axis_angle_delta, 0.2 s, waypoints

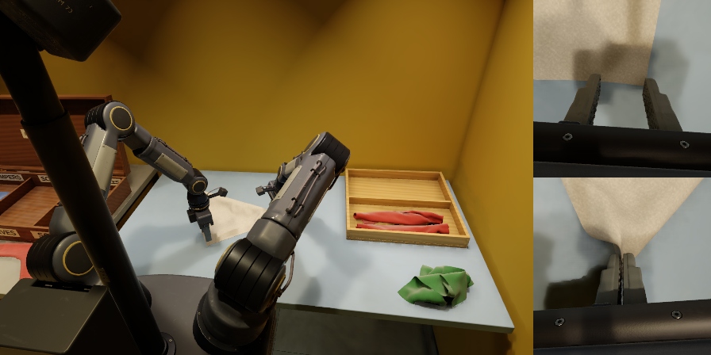R 623 -137 808, 23 38 -90, 77 50 40, 2. L 470 70 814, 0 0 -100, -83 -56 0, 42. Base. Camera -360 -339 1634, 81 17 -56, 16 -98 -7

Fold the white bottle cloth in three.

right position: 0.0 0.1 0.0; gripper: 0.0
left position: 0.0 0.0 -1.9; rotation: 0.56 0.32 -0.76 0.1
base: 0.0 0.1 0.0
